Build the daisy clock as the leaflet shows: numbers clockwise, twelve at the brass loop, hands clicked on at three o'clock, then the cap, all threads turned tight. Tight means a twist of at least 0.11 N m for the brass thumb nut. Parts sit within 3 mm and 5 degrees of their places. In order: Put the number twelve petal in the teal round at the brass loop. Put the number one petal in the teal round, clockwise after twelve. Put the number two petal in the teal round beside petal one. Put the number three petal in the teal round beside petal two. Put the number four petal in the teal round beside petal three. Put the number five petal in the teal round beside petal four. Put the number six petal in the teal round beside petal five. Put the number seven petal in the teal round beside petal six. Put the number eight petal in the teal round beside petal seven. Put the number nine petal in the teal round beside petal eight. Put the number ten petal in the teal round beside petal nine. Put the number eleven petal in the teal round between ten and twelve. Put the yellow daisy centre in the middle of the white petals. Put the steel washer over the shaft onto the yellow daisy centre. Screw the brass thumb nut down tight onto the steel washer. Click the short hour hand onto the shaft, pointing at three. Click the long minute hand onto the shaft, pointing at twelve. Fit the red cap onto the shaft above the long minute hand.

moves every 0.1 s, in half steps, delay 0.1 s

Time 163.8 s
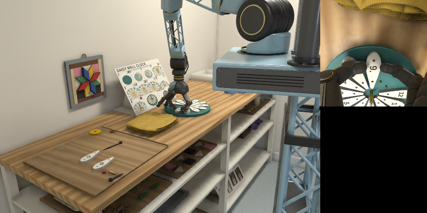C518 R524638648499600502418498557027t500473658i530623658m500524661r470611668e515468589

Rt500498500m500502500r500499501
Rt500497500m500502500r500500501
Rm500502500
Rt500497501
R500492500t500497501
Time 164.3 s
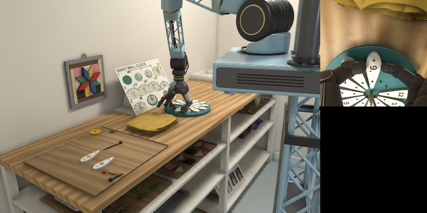C518 R524638648499600502418498557031t500472657i530621659m500526661r470610669e515468590

R500478500t500497501
R496452493t500499501i500501499r500505496
R490424482t500501500i500502499r500508494
R473418456r500511492e476428442
R456436423r500509493
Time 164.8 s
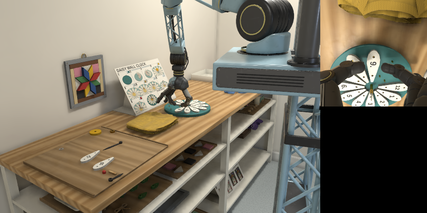C518 R522626646498600502418497557034t500470658i530623658m500527661r470611668e514456583

R440466396t500501500i500501500r500505496
R435486387r500507494
R434496385r500507494
R434500385e457476435
R434500385e456478433
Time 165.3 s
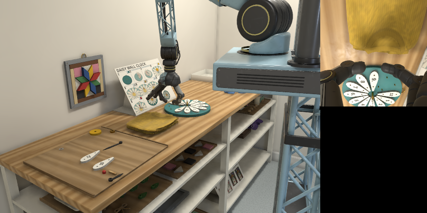C518 R509620622498600502418497557033t500471658i530625657m500527661r470621660e508446570

R434500383e460482434
R434500385500502500500e465482436
R437500386e462486432
R434500385498500500500e461488428
R434500385e462490424
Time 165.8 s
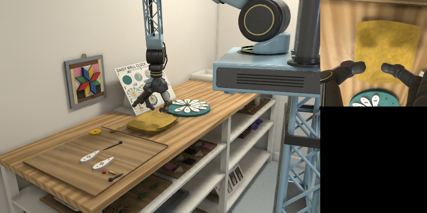C518 R492620592498600503419497558032t500471658i530625657m500527661r470624657e498441553

R435500387e461492418
R437500386e460494412
R434500385e461496406
R434500385e461500398
R437500386e466502391
